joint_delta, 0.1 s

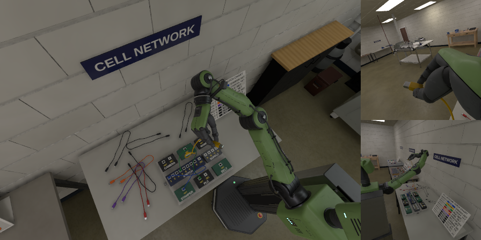R joints 13 118 44 110 170, 291 -475 1535, -5 81 -59, 94 24 26, 2, tips 16 35 124, 16 59 126, 7 45 62, -10 43 56. Torso joints 759. Base. Camera 506 -397 2116, -26 -33 -91, -82 57 2

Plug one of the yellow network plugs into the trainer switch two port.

R500500500500500498t501514495i502485495m500500500r500500500 B500500500
